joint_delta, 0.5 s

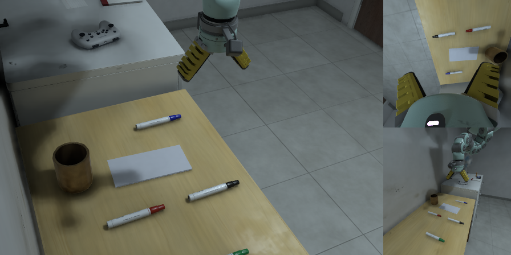R joints 41 -8 16 36 31 -38 -14, 383 -97 1084, 0 0 -100, 0 -100 0, 87. Torso joints 949. Camera 998 -461 1553, -67 35 -66, 42 90 5

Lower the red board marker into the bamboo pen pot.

R501500500500498500498500 T451
